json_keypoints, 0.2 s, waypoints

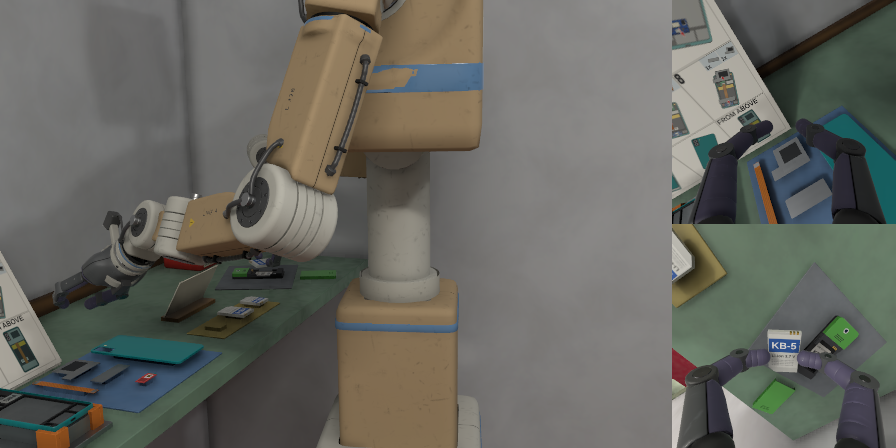R 312 -338 50, 8 -11 -99, 69 -71 13, 27, tips 0 -23 131, 0 21 131. L 479 134 109, 75 -35 -57, -57 -78 -26, 26, tips 0 22 146, 0 -21 146. Base. Camera -101 1196 456, 16 -97 -20, -99 -16 -3
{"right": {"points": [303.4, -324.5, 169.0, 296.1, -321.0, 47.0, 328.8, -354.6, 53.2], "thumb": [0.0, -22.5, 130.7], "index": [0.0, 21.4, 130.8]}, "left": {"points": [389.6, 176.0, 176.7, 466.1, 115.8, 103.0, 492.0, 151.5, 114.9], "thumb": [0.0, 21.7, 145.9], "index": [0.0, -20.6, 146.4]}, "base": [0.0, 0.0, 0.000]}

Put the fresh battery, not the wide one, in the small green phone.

{"right": {"points": [324.5, -361.4, 164.1, 312.4, -359.1, 43.6, 327.4, -387.9, 46.0], "thumb": [0.0, -8.5, 122.7], "index": [0.0, 0.3, 118.8]}, "left": {"points": [389.5, 176.1, 176.6, 465.9, 115.6, 102.8, 492.1, 151.7, 114.8], "index": [0.0, -20.5, 146.4]}, "base": [-0.1, 0.1, 0.000]}
